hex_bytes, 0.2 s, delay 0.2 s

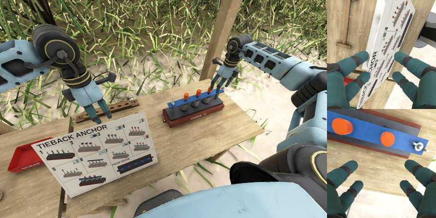R 310 426 515, 2 100 4, 80 -4 60, 69, tips 18 -43 131, 19 42 131, -19 38 131, -19 -39 131. L -216 326 251, 0 100 0, 61 0 -79, 37, tips 18 26 131, 19 -27 131, -19 -26 131, -19 26 131. Base. Camera 675, 0 77 64, 100 0 0

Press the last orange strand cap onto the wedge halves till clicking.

77C7D67748117FE8005CB8008008008008008008008008008007F27FA800800800800800800AB5800800800800800800800800800800800800800800800
